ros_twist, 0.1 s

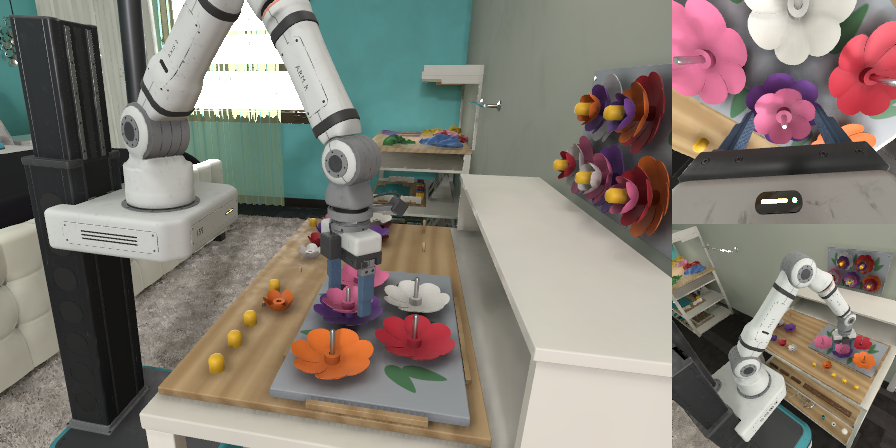R 569 -225 823, 0 0 -100, 63 -78 0, 83. Base. Camera 647 -823 1148, -16 94 -32, 99 17 1

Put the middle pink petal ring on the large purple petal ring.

twist: {linear: {x: 0.000, y: 0.000, z: 0.000}, angular: {x: 0.00, y: 0.00, z: 0.00}}
gripper: {position: 0.098}
cmd_vel: {linear: {x: 0.000, y: 0.000}, angular: {z: 0.00}}
